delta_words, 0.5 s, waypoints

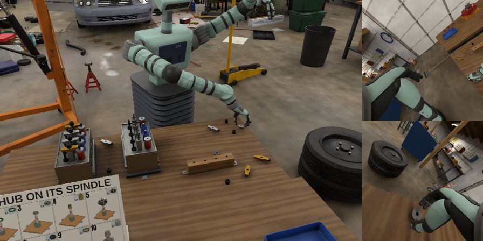R 317 810 1250, 0 100 0, 97 0 -26, 38, tips 12 14 104, 17 64 105, 4 65 105. L 406 298 1455, 0 100 0, -57 0 82, 81, tips 13 10 103, 18 -89 104, 3 -90 105. Base. Camera 834, 0 53 85, 100 1 0

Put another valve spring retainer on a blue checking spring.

R down 9 tipaway 0 close 15t500508500i500492500m500492500 L right 0 tipaway 0 B500500500
